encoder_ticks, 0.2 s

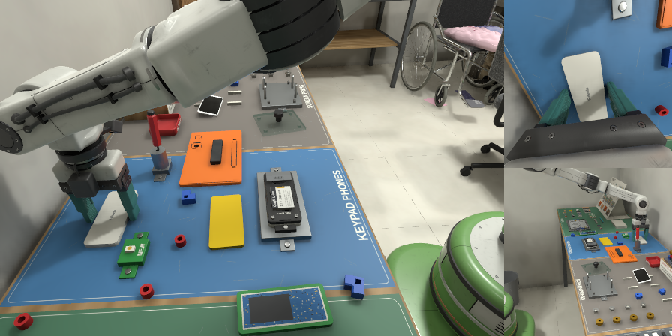R joints -34 67 95 42 -78 -70 -101, 929 77 814, 0 0 -100, -100 -1 0, 69. Torso joints 502. Base. Camera 660 476 1208, 1 -79 -61, -100 1 -4
1659,2815,3128,2522,1159,1248,898,69,502,0,0,2048

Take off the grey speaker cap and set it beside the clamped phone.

1645,2826,3128,2553,1162,1233,882,69,502,0,0,2048
